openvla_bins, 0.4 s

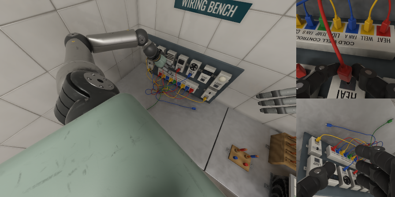R 392 13 318, -25 17 95, -96 7 -26, 27, tips 0 -23 145, 23 21 146, 0 21 146, -23 21 146. L 127 -231 743, 50 17 85, -69 -51 51, 9, tips 0 16 144, 23 -78 145, 0 -12 145, -23 -78 145. Base. Camera 1573, 0 -54 -84

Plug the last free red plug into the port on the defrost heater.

128 128 128 128 128 128 54 128 128 128 128 128 128 128 128 128 128 128 128 132 124 131 128 129 129 0 128 128 128 128 128 128 128 128 128 128 128 128 128 128 128
